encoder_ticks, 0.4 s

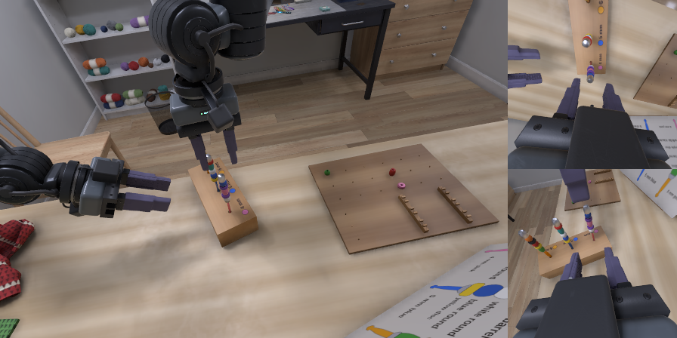R joints 14 46 -67 89 -27 16 12, 288 -90 154, 6 85 -53, 100 -7 0, 40. L joints -10 -1 -27 104 -44 -97 -113, 293 27 207, 0 -1 -100, 5 100 -1, 40. Torso joints 786. Base. Camera 648 18 512, -70 14 -70, 29 95 -10
2203,2576,1280,3058,1745,2225,2186,40,1937,2039,1745,3230,1548,945,760,40,786,0,0,2048

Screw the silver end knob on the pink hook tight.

2203,2591,1285,3072,1742,2232,2191,40,1846,2051,1791,3355,1618,908,791,40,786,0,0,2048
